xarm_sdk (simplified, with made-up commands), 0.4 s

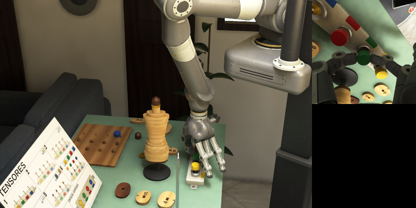R 235 175 55, 0 1 -100, -95 31 0, 23, tips 0 -25 157, 30 112 167, 0 22 159, -30 111 168. Base. Camera -519 1336 981, 56 -69 -45, -78 -63 -1
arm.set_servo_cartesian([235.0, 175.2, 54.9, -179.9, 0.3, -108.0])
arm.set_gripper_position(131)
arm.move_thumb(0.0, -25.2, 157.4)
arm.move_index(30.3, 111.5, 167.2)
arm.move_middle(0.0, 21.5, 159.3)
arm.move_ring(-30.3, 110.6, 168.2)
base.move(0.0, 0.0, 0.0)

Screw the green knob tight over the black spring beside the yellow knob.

arm.set_servo_cartesian([234.2, 174.3, 55.5, -179.9, 0.3, -121.5])
arm.set_gripper_position(53)
arm.move_thumb(0.0, -21.3, 155.6)
arm.move_index(30.3, 98.9, 175.0)
arm.move_middle(0.0, 17.0, 157.8)
arm.move_ring(-30.3, 101.8, 173.7)
base.move(-0.2, 0.1, 0.0)
